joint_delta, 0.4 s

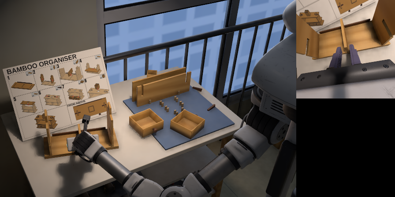R joints -80 60 78 85 91 57 42, 829 246 72, 64 -42 -64, -55 -83 0, 22. Torso joints 625. Base. Camera -92 927 1081, 54 -61 -58, -74 -68 3

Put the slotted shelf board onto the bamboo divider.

R488503498510494509499500 B500500500
